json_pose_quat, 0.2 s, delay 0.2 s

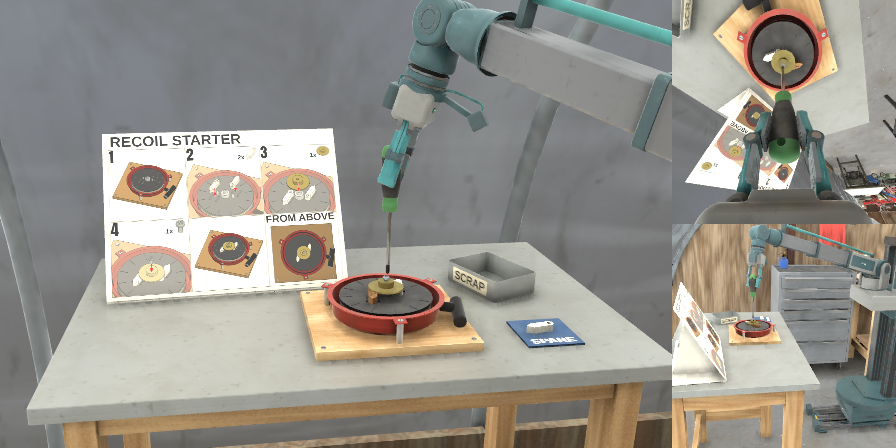R 858 466 1108, 14 26 -95, -87 49 0, 32. Camera -147 705 1341, 95 -14 -29, -15 -99 1
{"arm": {"position": [0.858, 0.466, 1.108], "rotation": [0.130, -0.498, 0.854, 0.079], "gripper": 0.032}}

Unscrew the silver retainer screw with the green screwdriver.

{"arm": {"position": [0.856, 0.470, 1.109], "rotation": [0.155, 0.057, 0.986, -0.007], "gripper": 0.023}}
